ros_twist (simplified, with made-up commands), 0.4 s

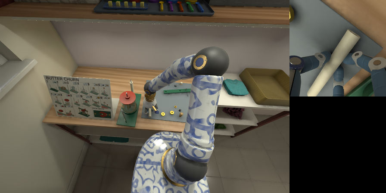R 403 151 22, 0 0 -100, -4 100 0, 20, tips 0 -21 146, 13 10 144, -13 10 144. Base. Camera 13 156 737, 58 4 -81, 7 -100 0

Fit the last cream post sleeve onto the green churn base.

twist: {linear: {x: -0.002, y: 0.000, z: 0.063}, angular: {x: 0.00, y: 0.00, z: 0.00}}
gripper: {position: 0.001}
thumb: {thumb_x: 0.000, thumb_y: 0.005, thumb_z: 0.000}
index: {index_x: -0.003, index_y: 0.001, index_z: 0.001}
middle: {middle_x: 0.002, middle_y: -0.002, middle_z: 0.001}
cmd_vel: {linear: {x: 0.000, y: 0.000}, angular: {z: 0.000}}
